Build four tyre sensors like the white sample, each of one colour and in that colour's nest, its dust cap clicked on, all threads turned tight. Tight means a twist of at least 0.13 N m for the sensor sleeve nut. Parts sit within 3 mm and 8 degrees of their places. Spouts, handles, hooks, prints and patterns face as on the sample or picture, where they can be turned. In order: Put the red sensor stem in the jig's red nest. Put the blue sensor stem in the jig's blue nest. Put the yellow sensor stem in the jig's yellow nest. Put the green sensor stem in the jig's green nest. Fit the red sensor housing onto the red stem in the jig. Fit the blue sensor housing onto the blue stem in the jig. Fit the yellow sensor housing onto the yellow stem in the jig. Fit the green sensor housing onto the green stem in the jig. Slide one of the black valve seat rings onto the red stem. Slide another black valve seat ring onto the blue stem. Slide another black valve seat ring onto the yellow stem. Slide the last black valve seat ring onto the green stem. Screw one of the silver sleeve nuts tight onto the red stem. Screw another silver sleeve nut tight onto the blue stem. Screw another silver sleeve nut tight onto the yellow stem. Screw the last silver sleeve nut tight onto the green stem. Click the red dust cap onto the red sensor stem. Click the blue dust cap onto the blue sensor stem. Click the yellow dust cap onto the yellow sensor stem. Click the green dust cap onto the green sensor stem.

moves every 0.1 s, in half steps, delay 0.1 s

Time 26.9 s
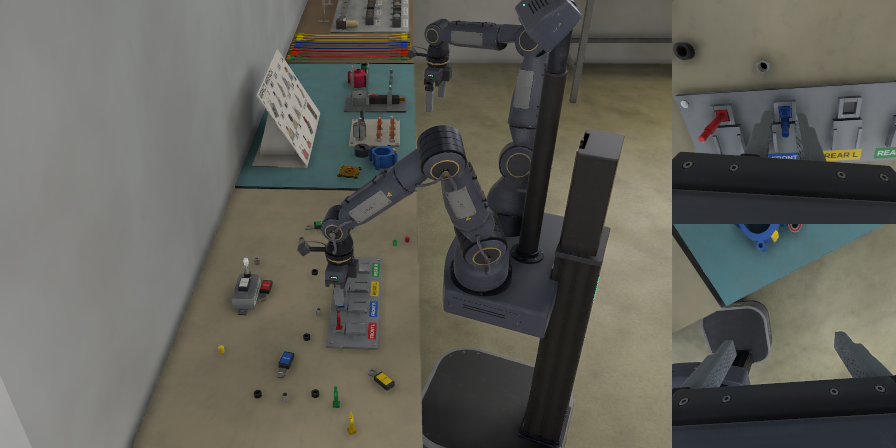C534 R572734761500600500542500591110e633666712 L495784582501600500523500597025e550672566

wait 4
L502500502
hold
hold
hold
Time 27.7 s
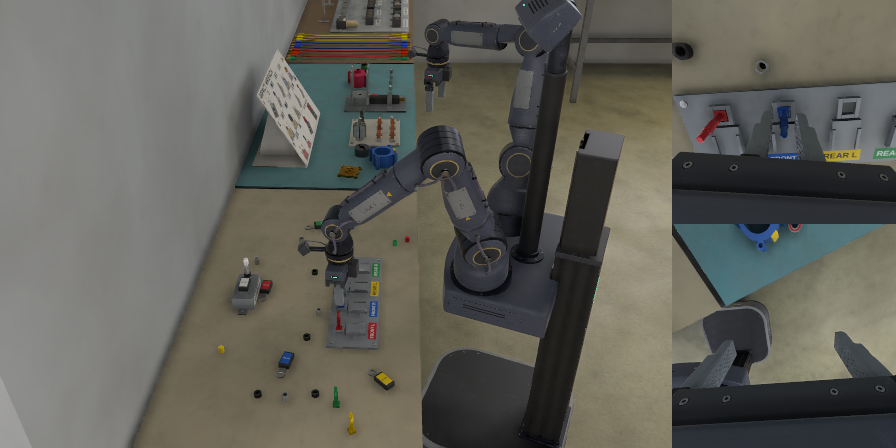C534 R572734761500600500542500591110e633666712 L495784582501600500523500597025e550672567

L502482500
L502462498500498500504
L503438490500494502500
L505430474500488500500
